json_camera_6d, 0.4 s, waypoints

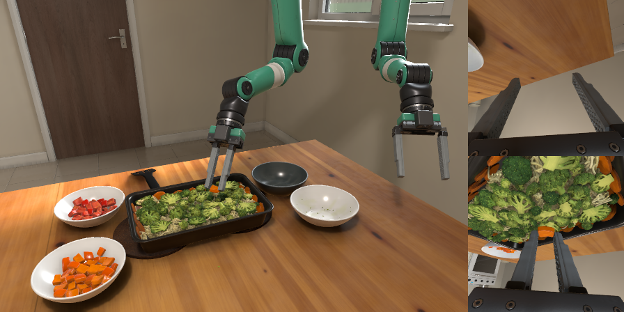R -44 67 768, -22 95 -22, 93 13 -34, 23. L 418 38 731, -9 95 -30, 99 5 -14, 80. Base. Camera 468, -2 -92 -40
{"right": {"position": [-0.044, 0.067, 0.768], "rotation": [0.290, 0.283, 0.914, 0.932, 0.134, -0.337], "gripper": 0.023}, "left": {"position": [0.418, 0.038, 0.731], "rotation": [0.119, 0.312, 0.943, 0.989, 0.046, -0.140], "gripper": 0.080}, "base": [0.000, 0.000, 0.000]}

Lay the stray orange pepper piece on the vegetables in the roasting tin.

{"right": {"position": [-0.044, 0.073, 0.771], "rotation": [0.294, 0.277, 0.915, 0.931, 0.135, -0.340], "gripper": 0.019}, "left": {"position": [0.418, 0.038, 0.731], "rotation": [0.119, 0.312, 0.943, 0.989, 0.046, -0.140], "gripper": 0.080}, "base": [0.000, 0.000, 0.000]}
